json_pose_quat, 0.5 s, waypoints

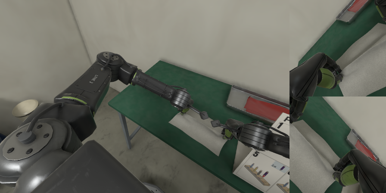R 515 -102 51, 2 -6 -100, 99 16 1, 0, tips 14 37 124, 21 51 126, 4 53 125, -13 47 122, -28 49 110. L 519 110 52, 2 6 -100, -99 10 -1, 0, tips 16 -40 123, 20 -56 125, 4 -50 126, -12 -47 122, -28 -49 109. Base. Camera 88 48 584, 55 41 -73, 60 -80 0
{"right": {"position": [0.515, -0.102, 0.051], "rotation": [0.028, 0.650, 0.760, -0.015], "gripper": 0.000, "thumb": [0.014, 0.037, 0.124], "index": [0.021, 0.051, 0.126], "middle": [0.004, 0.053, 0.125], "ring": [-0.013, 0.047, 0.122], "little": [-0.028, 0.049, 0.110]}, "left": {"position": [0.519, 0.110, 0.052], "rotation": [0.028, -0.671, 0.741, 0.018], "gripper": 0.000, "thumb": [0.016, -0.040, 0.123], "index": [0.020, -0.056, 0.125], "middle": [0.004, -0.050, 0.126], "ring": [-0.012, -0.047, 0.122], "little": [-0.028, -0.049, 0.109]}, "base": [0.000, 0.000, 0.000]}

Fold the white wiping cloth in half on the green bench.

{"right": {"position": [0.535, -0.102, 0.025], "rotation": [0.029, 0.650, 0.759, -0.013], "thumb": [0.015, 0.045, 0.122], "index": [0.021, 0.046, 0.124], "middle": [0.004, 0.052, 0.124], "little": [-0.028, 0.050, 0.110]}, "left": {"position": [0.547, 0.109, 0.026], "rotation": [0.022, -0.671, 0.741, 0.022], "thumb": [0.016, -0.045, 0.122], "index": [0.021, -0.053, 0.123], "middle": [0.004, -0.045, 0.124]}, "base": [-0.001, 0.001, 0.000]}
